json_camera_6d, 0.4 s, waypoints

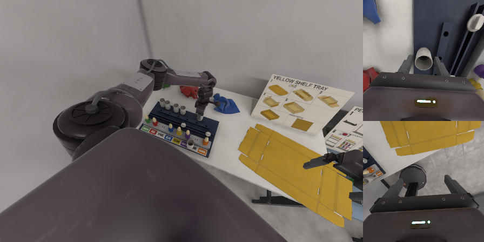R 448 177 364, 0 54 84, 72 58 -38, 110. L 131 -43 840, 0 54 84, -39 77 -50, 56. Base. Head 44 57. Camera 1542, 0 -54 -84
{"right": {"position": [0.448, 0.177, 0.364], "rotation": [0.693, -0.606, 0.391, 0.721, 0.581, -0.378], "gripper": 0.110}, "left": {"position": [0.131, -0.043, 0.840], "rotation": [0.920, 0.328, -0.215, -0.392, 0.772, -0.500], "gripper": 0.056}, "base": [0.000, 0.000, 0.000], "head": [0.766, 0.994]}

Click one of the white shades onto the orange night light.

{"right": {"position": [0.447, 0.177, 0.363], "rotation": [0.694, -0.605, 0.391, 0.720, 0.582, -0.378], "gripper": 0.110}, "left": {"position": [0.131, -0.043, 0.840], "rotation": [0.920, 0.327, -0.216, -0.392, 0.774, -0.498], "gripper": 0.016}, "base": [0.000, 0.000, -0.001], "head": [0.764, 0.994]}
